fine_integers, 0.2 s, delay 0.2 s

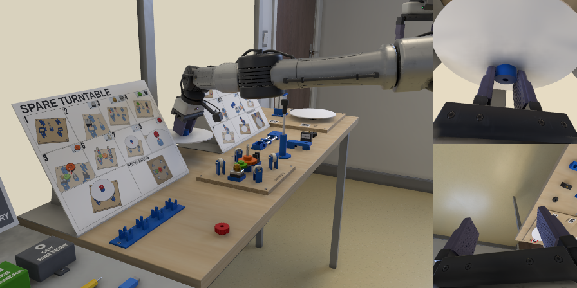R 532 101 1175, 0 0 -100, 0 100 0, 94. L 441 823 903, 21 31 -93, -83 56 0, 31. Base. Camera -776 643 1217, 96 6 -29, 6 -100 -1
53229,10119,117508,5,-31413,-18,9400,44101,82282,90287,-13070,24655,2535,3092,0,0,0

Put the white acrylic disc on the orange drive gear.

53204,10105,117497,5,-31412,-13,9400,40567,75120,93410,-13072,24668,2514,1777,4,0,1
